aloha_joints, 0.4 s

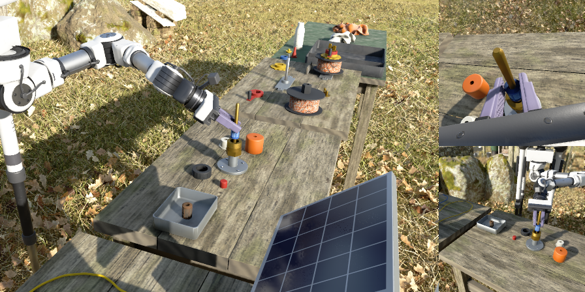R joints -65 98 86 119 135 64 -73, 848 54 132, 84 7 -54, 8 -100 0, 23. Torso joints 519. Camera 865 -1024 612, -5 89 -45, 99 8 6
[-1.139, 1.710, 1.509, 2.080, 2.359, 1.112, -1.269, 0.20, 0.519]

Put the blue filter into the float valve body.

[-1.133, 1.663, 1.561, 2.086, 2.430, 1.109, -1.287, 0.15, 0.519]
